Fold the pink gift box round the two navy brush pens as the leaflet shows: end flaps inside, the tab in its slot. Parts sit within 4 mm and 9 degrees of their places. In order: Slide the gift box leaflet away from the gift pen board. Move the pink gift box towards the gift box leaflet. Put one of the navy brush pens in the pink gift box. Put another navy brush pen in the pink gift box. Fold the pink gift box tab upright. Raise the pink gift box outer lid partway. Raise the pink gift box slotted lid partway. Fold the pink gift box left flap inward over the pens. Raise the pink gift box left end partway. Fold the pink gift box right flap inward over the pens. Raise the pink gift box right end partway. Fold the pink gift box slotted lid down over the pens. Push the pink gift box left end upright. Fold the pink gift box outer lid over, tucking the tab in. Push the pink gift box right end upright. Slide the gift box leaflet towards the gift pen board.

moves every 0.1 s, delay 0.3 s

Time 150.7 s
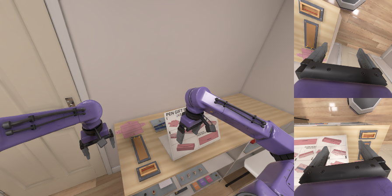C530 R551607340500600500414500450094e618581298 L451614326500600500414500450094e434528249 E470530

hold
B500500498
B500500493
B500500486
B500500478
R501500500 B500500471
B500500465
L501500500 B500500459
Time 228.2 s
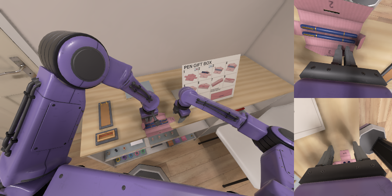C552 R551657333500600500529500404044e614597277 L504656328498600505404500471027e469531296 E508552

hold
hold
hold
L500502499
R500502500 L501506498
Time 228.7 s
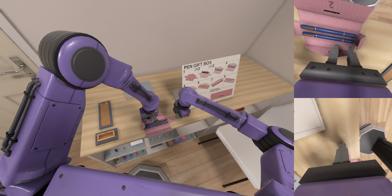C552 R551657333500600500529500404000e614597277 L504656328498600505404500471030e470530296 E508552

R500504500 L501509498
R500506500 L501509498
R500506500 L501510499
R498506499 L500512499
R497504499 L500511499e503508505
R495503499 L500510499e502507504
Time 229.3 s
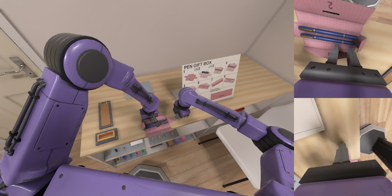C552 R551658333500600500529500404000e614598277 L504658327498600505404500471030e471532297 E508552

R496501500 Le502506503
R496501500
R496499500500500500500
hold
R496497500
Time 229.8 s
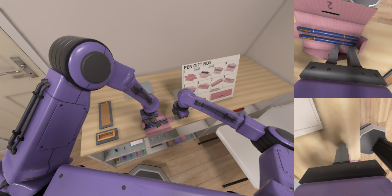C552 R551660333500600500529500404000e613598278 L505659328499600505404500471030e471533298 E508552

R496496500
R495493499 L500510499
R492491499
R489490498
R487491498
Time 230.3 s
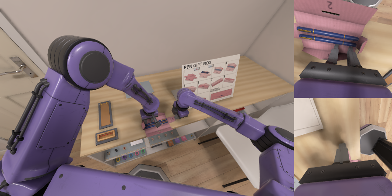C552 R550659333501600501529500404000e613598279 L504659328499600505404500471030e471533298 E508552

R488493497
R487496497e495502504
R487500497
R487503498
R489507498
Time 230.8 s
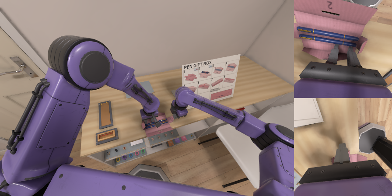C552 R547655332500600500529500404000e612596280 L505659328499600505404500471030e471533298 E508552

R491509499
R494508499
hold
hold
hold
